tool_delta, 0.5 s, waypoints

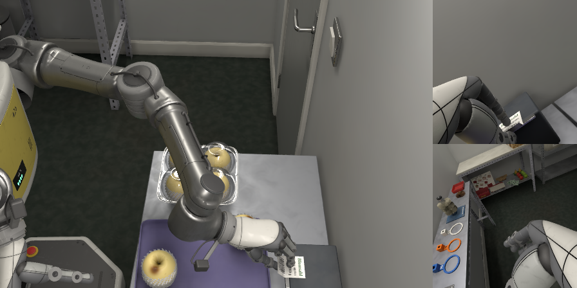R -232 751 359, 76 64 -12, -43 36 -83, 104, tips 9 -10 133, 25 112 135, 7 113 135, -11 113 131. L 143 933 559, 47 88 -2, -88 47 3, 3, tips 16 -37 134, 17 -64 136, 7 -47 80, -11 -43 71. Base. Camera 1023, 0 71 70, 100 0 0

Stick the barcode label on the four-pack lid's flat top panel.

R500500500 L500501496500500500497t502493500i501509500m500500501r500500500 B500500500
